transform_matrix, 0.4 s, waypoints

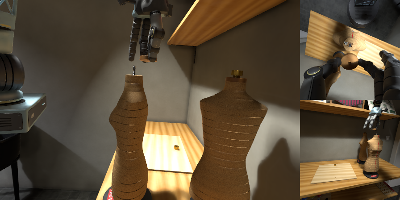R 524 -262 498, -1 0 -100, 7 100 0, 44, tips 0 -36 176, 30 95 177, 0 32 177, -30 100 175. Camera 329 -735 449, 40 90 -17, 92 -40 7
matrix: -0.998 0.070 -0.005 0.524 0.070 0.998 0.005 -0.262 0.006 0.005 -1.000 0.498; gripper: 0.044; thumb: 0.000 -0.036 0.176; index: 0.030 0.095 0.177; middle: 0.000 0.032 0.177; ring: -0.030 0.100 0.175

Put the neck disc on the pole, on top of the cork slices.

matrix: -0.998 0.070 -0.006 0.488 0.070 0.998 0.003 -0.260 0.006 0.003 -1.000 0.498; gripper: 0.029; thumb: 0.000 -0.021 0.172; index: 0.030 0.094 0.177; middle: 0.000 0.010 0.171
